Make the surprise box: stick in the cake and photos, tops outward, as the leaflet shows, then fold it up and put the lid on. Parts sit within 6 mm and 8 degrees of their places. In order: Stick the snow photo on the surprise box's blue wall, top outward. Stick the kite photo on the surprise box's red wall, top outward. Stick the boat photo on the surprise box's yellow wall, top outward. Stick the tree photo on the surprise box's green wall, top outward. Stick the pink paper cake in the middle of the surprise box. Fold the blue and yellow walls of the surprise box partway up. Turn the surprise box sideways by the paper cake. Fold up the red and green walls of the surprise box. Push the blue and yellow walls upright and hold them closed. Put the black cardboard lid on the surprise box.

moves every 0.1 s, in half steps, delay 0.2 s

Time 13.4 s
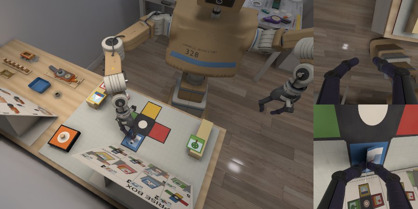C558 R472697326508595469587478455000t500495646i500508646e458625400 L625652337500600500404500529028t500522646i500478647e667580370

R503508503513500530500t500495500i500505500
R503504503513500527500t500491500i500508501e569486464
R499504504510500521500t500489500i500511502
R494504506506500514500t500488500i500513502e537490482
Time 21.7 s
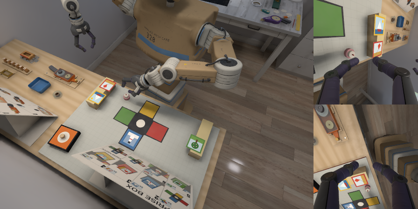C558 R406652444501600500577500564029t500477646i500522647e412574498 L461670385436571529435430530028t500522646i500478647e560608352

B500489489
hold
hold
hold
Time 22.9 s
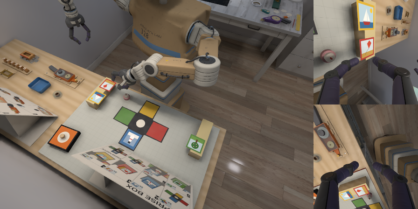C558 R401652452500600500580500560029t500477646i500522647e408574507 L452674392438571533437430533028t500522646i500478647e549611354

L468546519
L459542522
L464532520
L473520516t500494500i500505500
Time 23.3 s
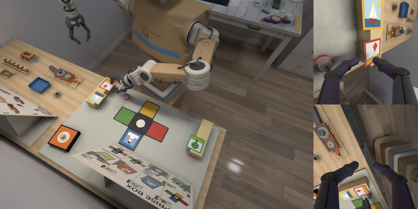C558 R401652452500600500580500560029t500477646i500522647e409574507 L446684396438571533437430533028t500522646i500478647e540617355

L486508509
L494500506t500494500i500505500
L500494503t500494500i500505500
L501494501t500494500i500505500
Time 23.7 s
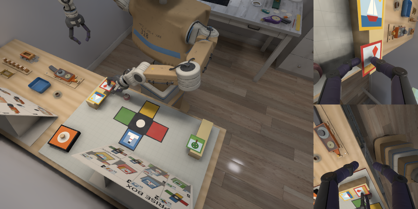C558 R401652452500600500580500560029t500477646i500522647e409574507 L441688398438571533437430533017t500517646i500482647e536620357

L501494501t500494500i500505500
Lt500494500i500505500
Lt500494500i500505500
Lt500499500i500505500
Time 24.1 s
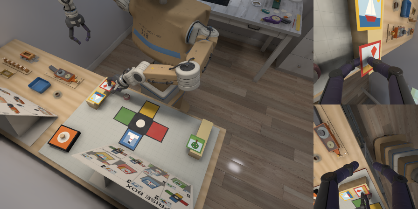C558 R401652452500600500580500560029t500477646i500522647e408574507 L441687398438571533437429533005t500509646i500488647e535619357

Lt500498499i500502499
L503496500t500494497i500506497
L499482501t500491496i500509496
L494466506
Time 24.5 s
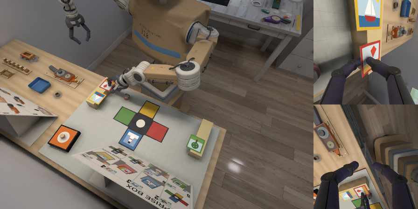C558 R401652452500600500580500560029t500477646i500522647e408574507 L441687398438571533437429533000t500508647i500491646e535619357

L490452507
L490446507
L501446501i500508497
L515448496
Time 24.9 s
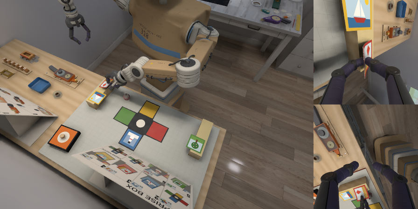C558 R401652452500600500580500560029t500477646i500522647e409574507 L439678399438571533437429533000t500505646i500492646e534614359

L528456488
L539468482e538480490
L549482472501494496500e545482488
L556494462504486490500e548486488
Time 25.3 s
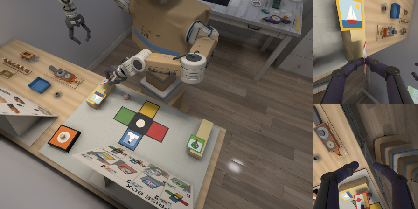C558 R401652452500600500580500560029t500477646i500522647e408574507 L444670397437571533437429533000t500505646i500492646e540609357

L566504447507474482500
L575508434508464474500
L586512419509452467500
L593512407508440463500
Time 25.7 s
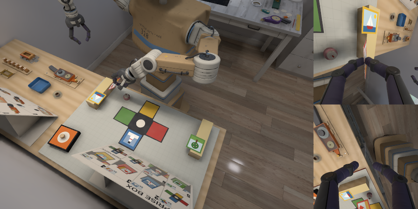C558 R401652452500600500580500560029t500477646i500522647e409574507 L456670386441577525425436518000t500505646i500492646e551606355

L596516401507430465500e541474504
L597518400505426466500
L596518398501422470500
L595518397497420475500
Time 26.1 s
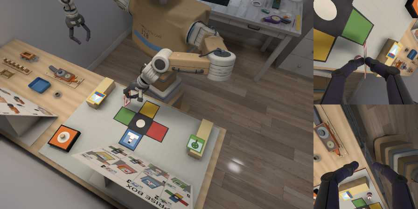C558 R401652452500600500580500560029t500477646i500522647e408574507 L476674364454589504413457476000t500505646i500492646e562602355

L589516402493422479500
L582516412490426485500
L570514423489434492500e504496501
L557510435489444495500
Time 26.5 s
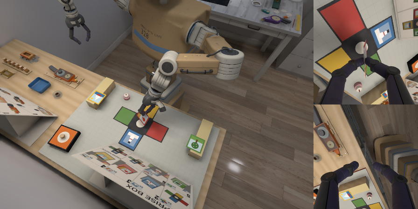C558 R401652452500600500580500560029t500477646i500522647e409574507 L495678343472594481434466433000t500505646i500492646e567601355

L542506454490460496500
L526504473491476497500
L514502486496488499500
hold
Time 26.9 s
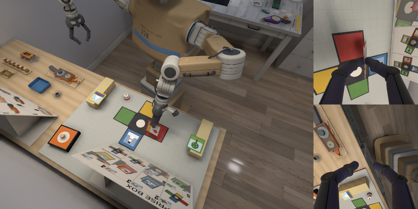C558 R401652452500600500580500560029t500477646i500522647e408574507 L504680332482593468455463419000t500505646i500492646e568601355

hold
hold
hold
L500496503
L499496504
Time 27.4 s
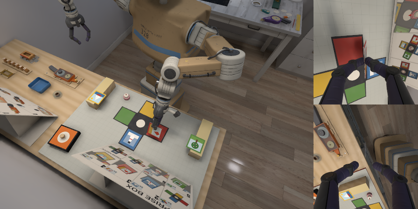C558 R401652452500600500580500560029t500477646i500522647e408574507 L504681331483593467457463418000t500505646i500492646e567601354

hold
hold
hold
L503512506
L504526510
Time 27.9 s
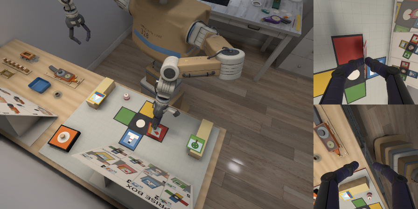C558 R401652452500600500580500560029t500477646i500522647e408574507 L504681331483593467457463418000t500505646i500492646e567601355

L506536511
L507538513
L509532514
L509520514501500499500
